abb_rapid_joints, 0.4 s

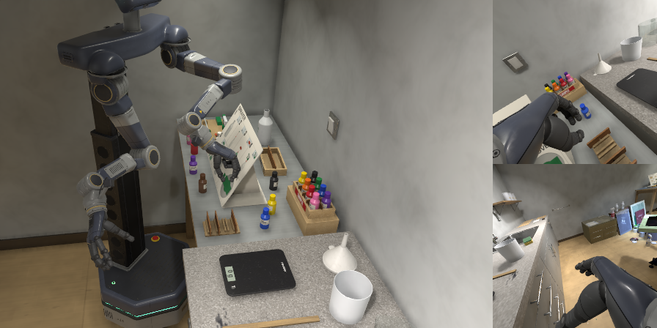R joints -14 18 98 101 29 -60 6, 358 -561 141, 76 7 -64, 9 -100 0, 96, tips 15 -12 123, 21 106 124, 4 106 125, -13 107 122, -28 104 102. L joints -17 84 -102 71 43 -88 127, 513 -146 211, 23 -16 -96, -88 -45 -13, 15, tips 15 -32 125, 24 -62 126, 6 -62 125, -10 -40 66, -21 -39 60. Torso joints 727. Base. Camera 1037 -1272 1067, -32 78 -54, 91 41 6
T_ROB_R: MoveAbsJ [-14.3,18.2,98.1,101.0,29.1,-59.6,5.6], vmax, fine, tool0;
T_ROB_R: g_MoveTo 96.0;
T_ROB_R: Set_thumb [15.0,-12.1,123.1];
T_ROB_R: Set_index [21.1,105.7,124.2];
T_ROB_R: Set_middle [4.0,106.3,125.3];
T_ROB_R: Set_ring [-12.5,106.7,121.6];
T_ROB_R: Set_little [-28.1,104.4,102.2];
T_ROB_L: MoveAbsJ [-16.8,84.3,-102.5,71.3,42.9,-88.1,126.6], vmax, fine, tool0;
T_ROB_L: g_MoveTo 15.2;
T_ROB_L: Set_thumb [14.9,-31.7,124.6];
T_ROB_L: Set_index [24.1,-61.6,125.7];
T_ROB_L: Set_middle [6.3,-62.2,125.5];
T_ROB_L: Set_ring [-9.7,-40.3,65.7];
T_ROB_L: Set_little [-21.4,-39.1,59.6];
Set_torso [727.1];
Set_base [0.0,0.0,0.0];

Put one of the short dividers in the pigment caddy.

T_ROB_R: MoveAbsJ [-14.1,18.2,97.8,101.4,28.8,-60.0,5.9], vmax, fine, tool0;
T_ROB_R: Set_thumb [14.9,-12.0,123.1];
T_ROB_L: MoveAbsJ [-28.6,75.3,-100.5,50.6,47.6,-85.6,127.0], vmax, fine, tool0;
T_ROB_L: g_MoveTo 15.3;
T_ROB_L: Set_thumb [15.0,-31.6,124.6];
T_ROB_L: Set_ring [-9.7,-40.5,65.8];
T_ROB_L: Set_little [-21.0,-39.2,59.1];
Set_torso [724.6];
Set_base [0.1,0.0,0.0];
